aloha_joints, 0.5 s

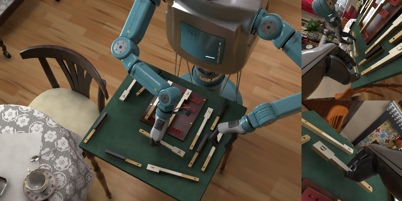R joints 74 5 -80 82 28 -84 77, 559 32 849, 0 0 -100, 100 -4 0, 8, tips 14 35 125, 20 58 126, 4 58 126. L joints 53 76 -55 120 82 -38 -39, 481 262 915, 41 2 -91, -32 94 -13, 21, tips 15 -29 124, 21 -65 125, 4 -65 125. Torso joints 270. Base. Camera 1136 395 2406, -40 -27 -87, -50 87 -4
[0.918, 1.318, -0.954, 2.103, 1.431, -0.658, -0.683, 0.22, 0.015, -0.029, 0.124, 0.021, -0.065, 0.125, 0.004, -0.065, 0.125, 1.286, 0.087, -1.402, 1.423, 0.491, -1.469, 1.339, 0.08, 0.014, 0.035, 0.125, 0.020, 0.058, 0.126, 0.004, 0.058, 0.126, 0.270, 0.000, 0.000, 0.000]

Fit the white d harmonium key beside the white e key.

[0.916, 1.317, -0.956, 2.100, 1.430, -0.657, -0.685, 0.23, 0.015, -0.028, 0.124, 0.021, -0.065, 0.125, 0.004, -0.065, 0.125, 1.333, 0.255, -1.390, 1.703, 0.722, -1.264, 0.888, 0.00, 0.015, 0.050, 0.120, 0.020, 0.048, 0.123, 0.004, 0.054, 0.125, 0.271, 0.000, 0.000, 0.000]
